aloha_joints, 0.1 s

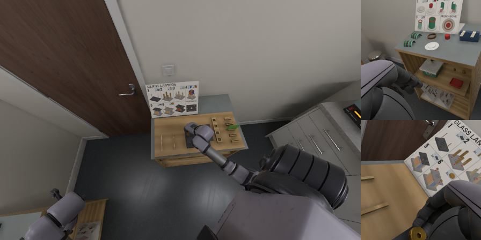R joints -19 7 111 -1 -56 16, 378 -317 1012, 0 3 -100, 98 -18 0, 19, tips 15 30 124, 22 65 125, 5 63 125, -12 43 56, -28 40 51. L joints 11 19 113 161 112 -82, 479 360 1159, 34 0 -94, 19 -98 7, 96, tips 15 12 123, 26 -105 124, 5 -106 125, -16 -106 122, -40 -102 103. Torso joints 728. Base. Camera 204 -47 1822, 32 -34 -88, -73 -69 0
[0.189, 0.329, 1.977, 2.813, 1.954, -1.438, 1.00, 0.015, 0.012, 0.123, 0.026, -0.105, 0.124, 0.005, -0.106, 0.125, -0.016, -0.106, 0.122, -0.040, -0.102, 0.103, -0.323, 0.125, 1.935, -0.018, -0.979, 0.276, 0.20, 0.015, 0.030, 0.124, 0.022, 0.065, 0.125, 0.005, 0.063, 0.125, -0.012, 0.043, 0.056, -0.028, 0.040, 0.051, 0.728, 0.000, 0.000, 0.000]

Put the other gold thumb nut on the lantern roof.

[0.190, 0.329, 1.977, 2.813, 1.955, -1.438, 1.00, 0.015, 0.012, 0.123, 0.026, -0.105, 0.124, 0.005, -0.106, 0.125, -0.016, -0.106, 0.122, -0.040, -0.102, 0.103, -0.322, 0.126, 1.935, -0.017, -0.982, 0.276, 0.24, 0.015, 0.028, 0.124, 0.022, 0.067, 0.125, 0.005, 0.066, 0.125, -0.012, 0.043, 0.056, -0.028, 0.040, 0.051, 0.728, 0.000, 0.000, 0.000]
